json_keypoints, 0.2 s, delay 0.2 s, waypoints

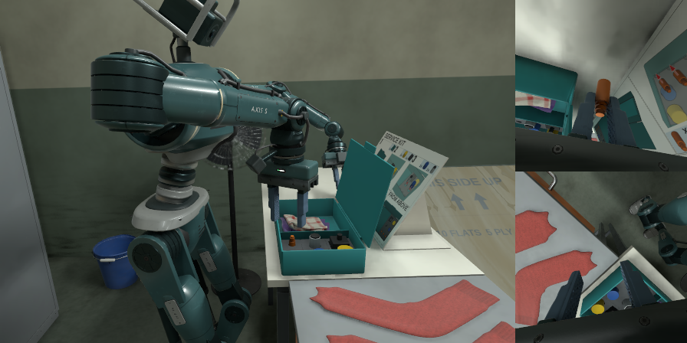R 330 -264 1025, 1 2 -100, -92 39 0, 50. L 472 279 914, 14 -48 -86, 96 28 0, 17. Base. Camera 389 -893 1309, -18 94 -28, 98 18 -3
{"right": {"points": [329.0, -265.5, 1144.9, 362.0, -277.2, 1024.9, 297.8, -250.0, 1024.9]}, "left": {"points": [454.8, 336.6, 1017.5, 489.7, 283.8, 913.9, 454.5, 273.5, 913.8]}, "base": [0.0, 0.0, 0.000]}

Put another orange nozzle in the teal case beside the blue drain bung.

{"right": {"points": [328.8, -265.3, 1144.3, 362.1, -277.2, 1024.3, 297.3, -249.8, 1024.3]}, "left": {"points": [402.2, 304.8, 1048.2, 434.8, 251.7, 944.4, 404.6, 242.8, 944.3]}, "base": [0.1, 0.3, -0.001]}
